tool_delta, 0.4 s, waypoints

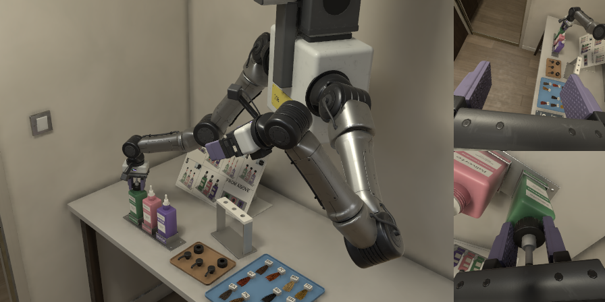R -345 1143 1878, 0 100 1, -100 -1 9, 36. L 11 534 1059, -65 51 57, 64 -3 76, 94. Base. Camera 1313, 0 46 89, 100 -1 0

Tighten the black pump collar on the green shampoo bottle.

R500500500500500602496 L500500500 B500500500
